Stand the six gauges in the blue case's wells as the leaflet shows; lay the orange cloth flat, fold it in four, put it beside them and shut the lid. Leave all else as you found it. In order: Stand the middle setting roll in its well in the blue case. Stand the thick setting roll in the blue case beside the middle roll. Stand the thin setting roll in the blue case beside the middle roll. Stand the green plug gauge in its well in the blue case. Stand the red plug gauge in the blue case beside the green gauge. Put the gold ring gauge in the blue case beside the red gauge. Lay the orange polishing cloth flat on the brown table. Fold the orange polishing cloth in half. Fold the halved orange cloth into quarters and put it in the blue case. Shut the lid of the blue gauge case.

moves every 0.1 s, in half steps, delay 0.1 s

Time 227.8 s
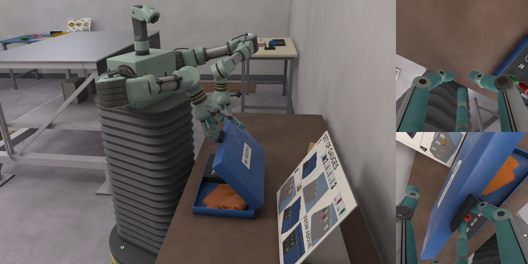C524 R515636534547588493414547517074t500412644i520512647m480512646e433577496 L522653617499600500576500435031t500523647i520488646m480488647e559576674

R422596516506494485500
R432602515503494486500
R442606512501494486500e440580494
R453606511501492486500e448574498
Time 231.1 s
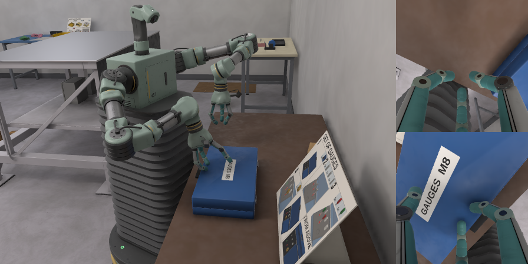C524 R505664536530595494406530518077t500425647i528516646m472516646e433620498 L522653617499600500576501435031t500523647i520488646m480488647e559576674

R488402503505500525500t500521500
R481392504506500535500t500520500
R481396506508500539500t500516500
R483416506506500535500t500512500
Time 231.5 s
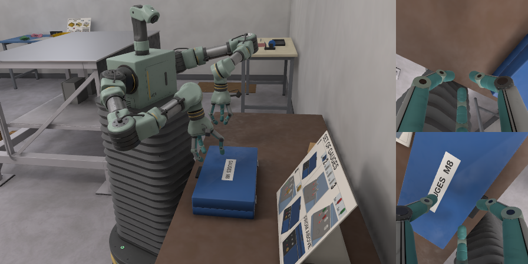C524 R503649536516599497403516518068t500449647i532519646m467519646e441605497 L522653617499600500576500435031t500523647i520488646m480488647e559576674

R487436505505500527500t500504500m501500500
R490464503502500516500t500506499i491495498m509495498
R494482501t500503500i501500500m500500501
Rt500505500
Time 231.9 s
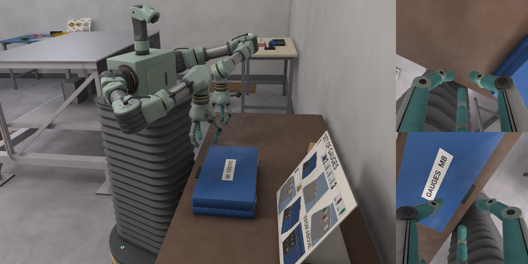C524 R501639537501600500402501518061t500457647i531518646m469518646e444597498 L522653617499600500576500435031t500523647i520488646m480488647e559576674

Rm495502501
hold
Ri501501500
hold
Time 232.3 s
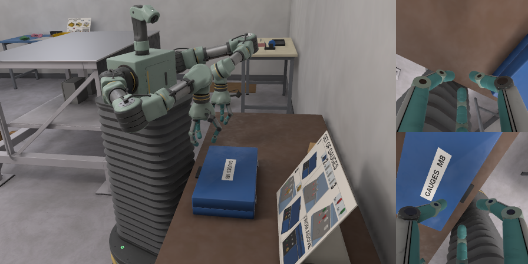C524 R500639537500600500402500518060t500462646i533519646m467518647e445597498 L522653617499600500576500435031t500523647i520488646m480488647e559576674

hold
hold
hold
hold
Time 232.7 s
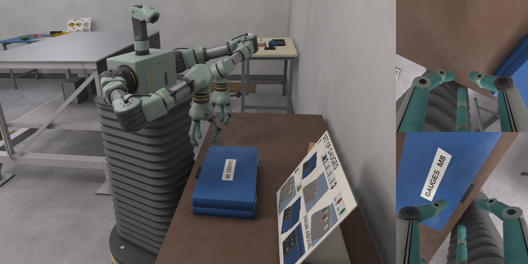C524 R501639537500600500402500518060t500462646i533519646m467519647e445597498 L522653617499600500576500435031t500523647i520488646m480488647e559576674

hold
hold
